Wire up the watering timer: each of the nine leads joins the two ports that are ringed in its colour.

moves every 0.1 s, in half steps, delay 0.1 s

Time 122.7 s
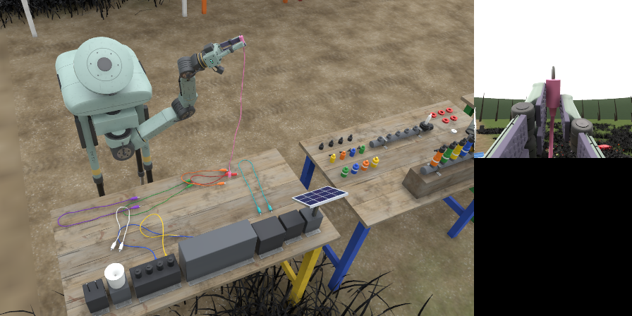C545 R512692597585447494493500400013e452807638

R501502447500510500500
R498512444500512504500e506498483
R494524448502512510500
R488540465502508514500
R487554476502506519500
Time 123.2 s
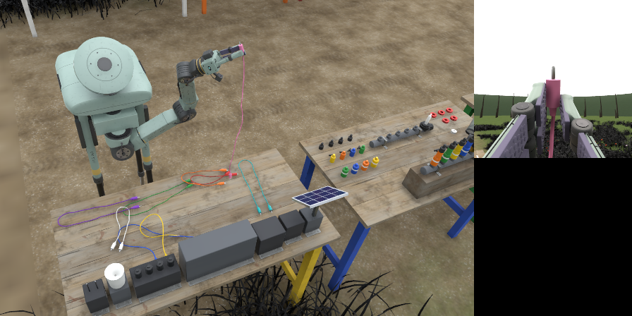C545 R511695584585450486484500401013e454806633

R485558471504508520500
R484558459506510520500e501506503
R486556447506512520500e503500495
R487554436506514520500e506500483
R488552437505514518500e508500479
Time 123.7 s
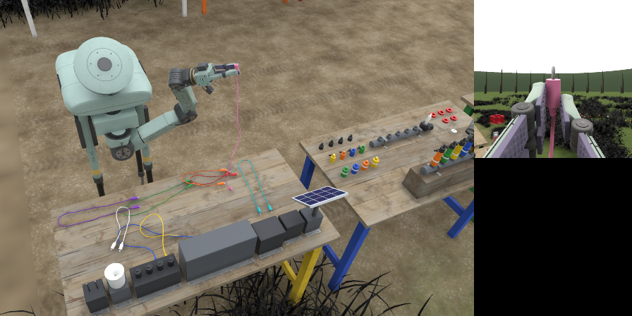C545 R507710573591466477475500403013e455809633

R486552442505512518500
R485552462507510519500
R484556477506508520500
R485560486507504521500
R485560486507504521500e500504504
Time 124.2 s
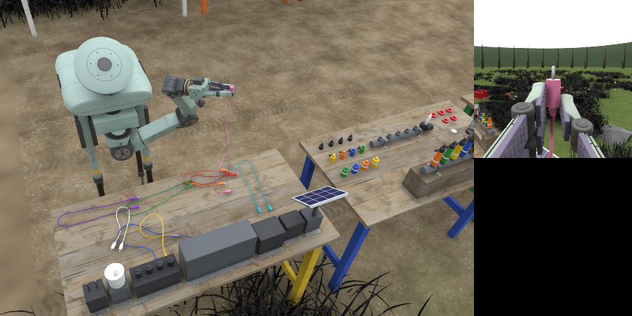C545 R503725561593483466465500406013e457811630

R485554486507504519500
R487548489506502516500
R489536490505502513500
R494524495505502509500
R496510498
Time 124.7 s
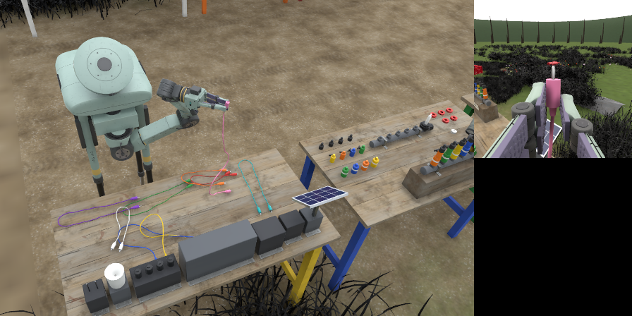C545 R499739558593500463463500407014e458813630

hold
R500500500
hold
hold
hold
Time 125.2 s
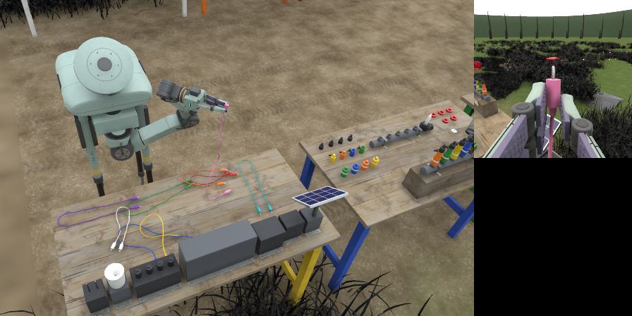C545 R499740557593502463463500407014e458813630

hold
hold
hold
hold
hold
